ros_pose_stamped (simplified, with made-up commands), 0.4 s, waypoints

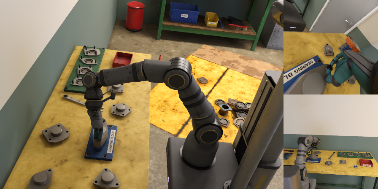R 463 47 72, 0 3 -100, -24 97 3, 6, tips 15 27 91, 15 52 92, 6 38 52. Base. Camera 355 809 836, -4 -81 -58, -99 -3 11
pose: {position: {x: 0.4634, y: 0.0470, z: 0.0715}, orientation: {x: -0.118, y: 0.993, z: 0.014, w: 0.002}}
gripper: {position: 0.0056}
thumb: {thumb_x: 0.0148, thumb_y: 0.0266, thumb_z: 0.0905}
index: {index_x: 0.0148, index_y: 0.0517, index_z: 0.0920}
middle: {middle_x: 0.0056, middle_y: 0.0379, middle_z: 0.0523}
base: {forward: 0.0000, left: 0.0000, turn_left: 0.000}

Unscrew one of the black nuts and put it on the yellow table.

pose: {position: {x: 0.4625, y: 0.0481, z: 0.0701}, orientation: {x: -0.494, y: 0.869, z: 0.015, w: -0.008}}
gripper: {position: 0.0000}
thumb: {thumb_x: 0.0155, thumb_y: 0.0416, thumb_z: 0.0830}
index: {index_x: 0.0190, index_y: 0.0356, index_z: 0.0822}
middle: {middle_x: 0.0056, middle_y: 0.0380, middle_z: 0.0522}
base: {forward: 0.0002, left: -0.0001, turn_left: 0.000}
